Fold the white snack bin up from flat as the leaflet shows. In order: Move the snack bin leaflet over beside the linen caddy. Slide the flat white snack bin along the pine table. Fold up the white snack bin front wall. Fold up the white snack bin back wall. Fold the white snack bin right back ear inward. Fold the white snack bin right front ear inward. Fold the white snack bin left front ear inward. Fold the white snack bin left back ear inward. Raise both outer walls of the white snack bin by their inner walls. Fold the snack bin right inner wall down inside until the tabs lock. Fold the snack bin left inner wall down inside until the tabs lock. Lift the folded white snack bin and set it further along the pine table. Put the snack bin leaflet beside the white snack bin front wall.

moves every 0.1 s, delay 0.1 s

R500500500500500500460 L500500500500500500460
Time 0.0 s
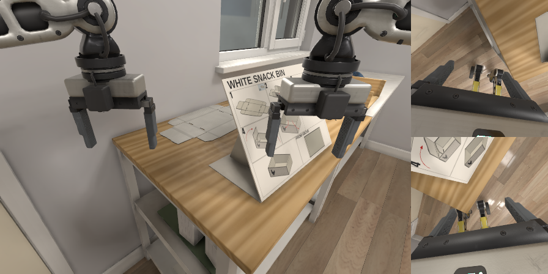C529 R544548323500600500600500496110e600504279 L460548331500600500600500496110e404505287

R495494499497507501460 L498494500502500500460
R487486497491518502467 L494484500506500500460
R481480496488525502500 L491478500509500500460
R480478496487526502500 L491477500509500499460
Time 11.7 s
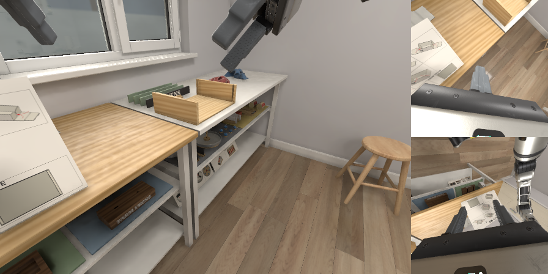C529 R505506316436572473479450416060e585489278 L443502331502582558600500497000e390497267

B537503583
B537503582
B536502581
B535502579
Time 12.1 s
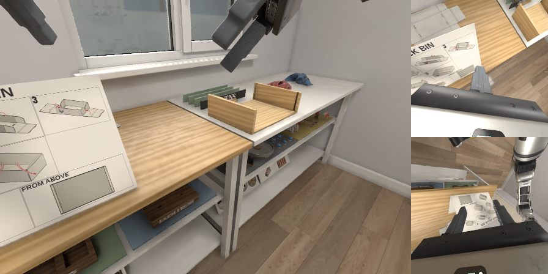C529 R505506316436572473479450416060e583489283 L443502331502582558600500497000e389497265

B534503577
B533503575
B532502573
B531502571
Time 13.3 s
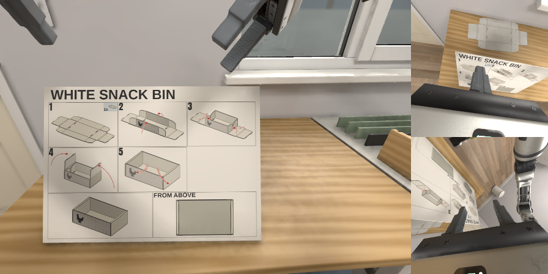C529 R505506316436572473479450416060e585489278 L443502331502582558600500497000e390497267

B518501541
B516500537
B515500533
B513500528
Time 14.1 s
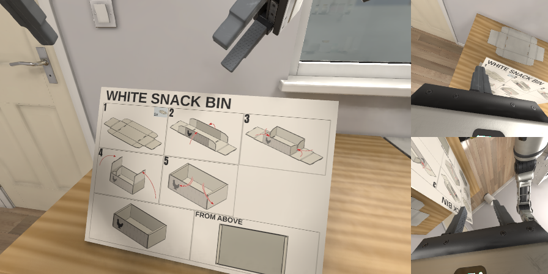C529 R506506316436572474479450416060e585489278 L443502331502582558600500497000e391497267

L501500500 B503500507
hold
hold
hold
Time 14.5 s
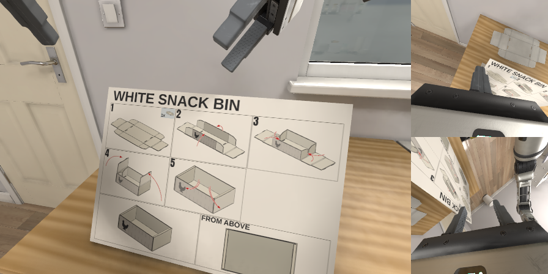C529 R506506316436572474479450416060e585489278 L443502331502582558600500497000e391497267

hold
R503509517
R506518534
R505525538
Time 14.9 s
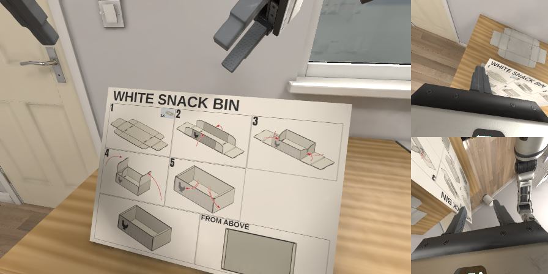C528 R507509321436572474479450416060e583492282 L443502331502582558600500497000e391497267

R500527532
R490531518
R482534503500499500500e497509507
R483527495
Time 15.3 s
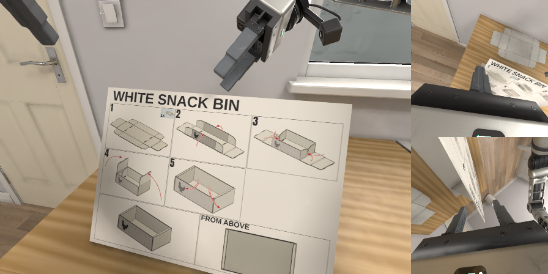C529 R505522332436572473479450416060e579498288 L443502331502582558600500497000e391496267

R487517495501500500470
R492509497
R496504498
hold
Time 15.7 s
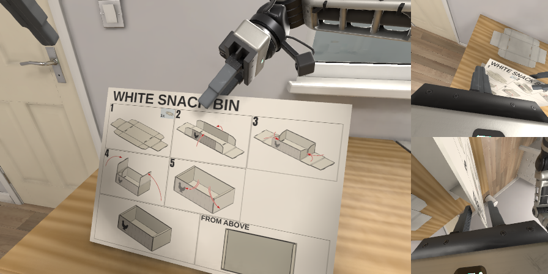C529 R500529330436572473479450416030e579499288 L443502331502582558600500497000e391497267

hold
R500500501500500500470
hold
hold
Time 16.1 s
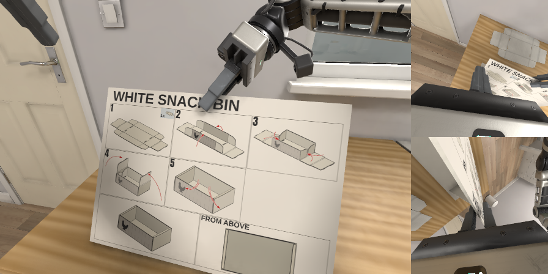C529 R499529330436572473479450416003e579499289 L443502331502582558600500497000e391497267

hold
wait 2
R500492499
R501485499500500500500
R507482500500503500500
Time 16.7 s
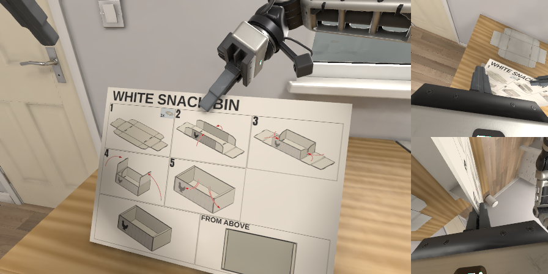C529 R499527330436572473479451416003e578498288 L443502331502582558600500497000e391497267

R516485501499505501500
R526490502499508501500
R534496502499510501500
R544499502499513500500e536498477
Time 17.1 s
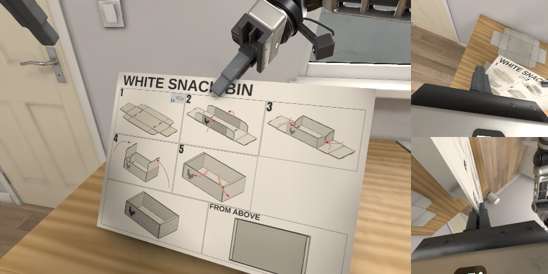C529 R508522330433572480471450418003e587497283 L443502331502582558600500497000e391497267

R552499503499515500500e538499472
R555499503499516500500
R555500504500516500500
R554499503500516500500
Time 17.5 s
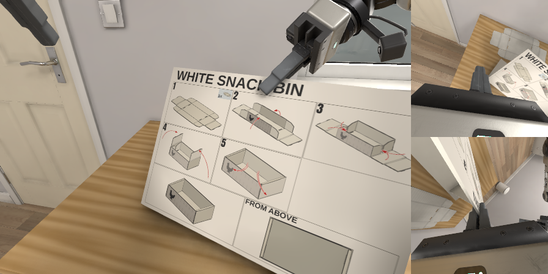C529 R531522332431572495453450427003e604498270 L443502331502582558600500497000e391497267

R554499503499516500500
R555499503499516500500e523508473
R555499504500516500500e520508473
R555499503500516501500e518510476
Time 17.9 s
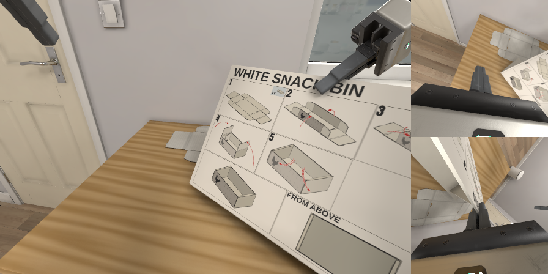C529 R555522333432572513436450441003e614502258 L443502331502582558600500497000e391497267

R555500503499516501500
R555500504499516500500
R556499503500516500500
R556499503500517501500
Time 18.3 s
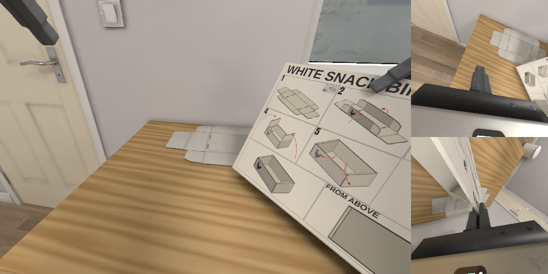C529 R580522335437572529424450459003e620507250 L443502331502582558600500497000e391497267

R556499503500517501500
R556499503500516500500
R556499503500516500500
R556499503500516501500
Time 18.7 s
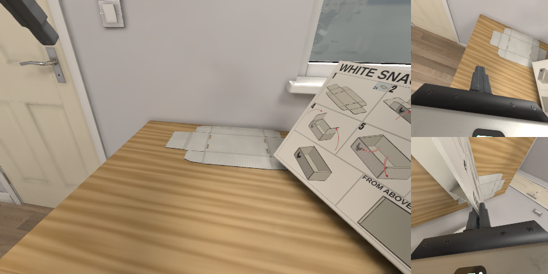C529 R605522336447573544416451479003e623511246 L443502331502582558600500497000e391497267

R556499503500517501500
R556499503500517500500
R555499503501516500500
R548502502501514500500
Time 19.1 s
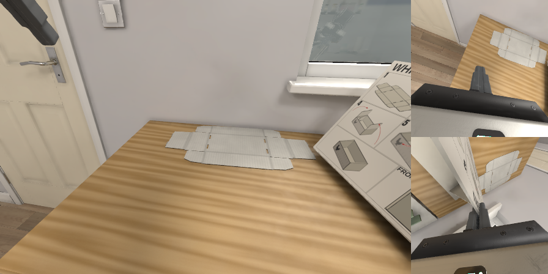C529 R627522336458572554413450499003e623511246 L443502331502582558600500497000e391497267

R540505502500512500500
R529507502500508500500
R520509501500506500500
R511510501
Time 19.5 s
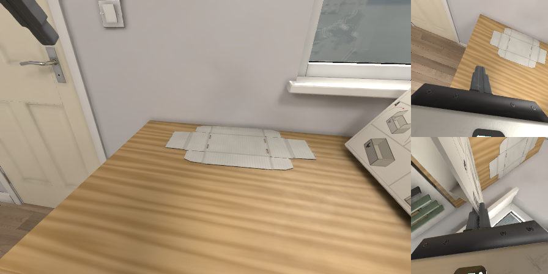C529 R645524337468572561414451514003e622511250 L443502331502582558600500497000e391497267

R503509500
R499507500
R499504500
R500502500500500501500
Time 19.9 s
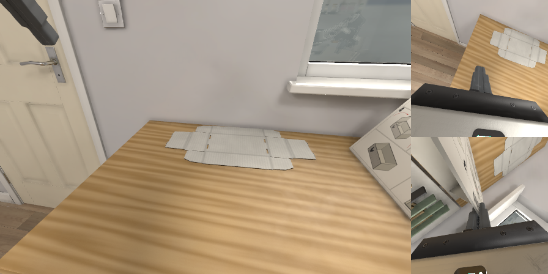C529 R648528337470572562415451516003e623513249 L443502331502582558600500497000e391497267

hold
hold
hold
R499500500500500500540 L507508510499501500500
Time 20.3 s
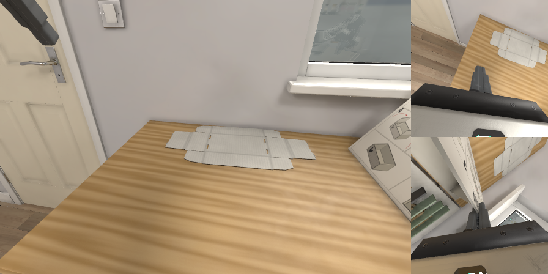C529 R648529337470572563415450516003e623514249 L443502331502582558600500497000e391497267

R499499499500500500540 L514516519498501500500
R503493493500500500537 L516520523497501500500
R507483486 L516519523497501500500
R508467483 L516519523497501500500
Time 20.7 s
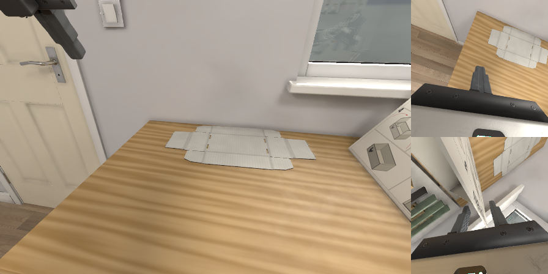C529 R649527335470572563415450516051e623513248 L449509339503584555600500495000e394497272

R505457485500499499500 L516519523497501500500
R487460492501494492500 L515519522498501500500
R468471501503489485500 L515518521498501500500
R457488511504487483500 L515518520498501500500
